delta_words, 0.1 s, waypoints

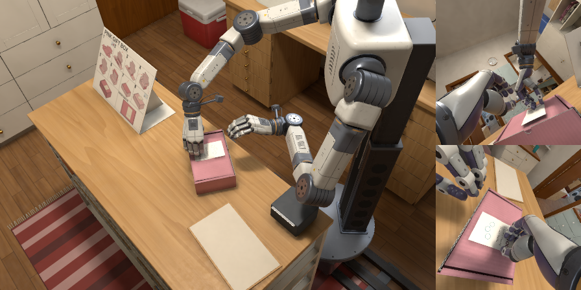R -151 1163 969, -1 100 8, 3 8 -100, 20, tips 15 29 124, 21 64 126, 4 64 126, -13 65 122, -28 67 109. L -25 1094 969, -88 44 -19, 43 90 9, 16, tips 15 -31 124, 21 -62 125, 4 -62 125, -12 -63 122, -27 -65 109. Base. Camera 2092, -6 77 64, 100 7 0

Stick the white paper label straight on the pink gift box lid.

R down 11 away 1 tipaway 1 open 9t500500500i500512502m499506502r500500500l500500500 L left 6 up 43 near 30 tipaway 0 open 1t500501500i500500500m500499500r500500500l500500500 B500500500
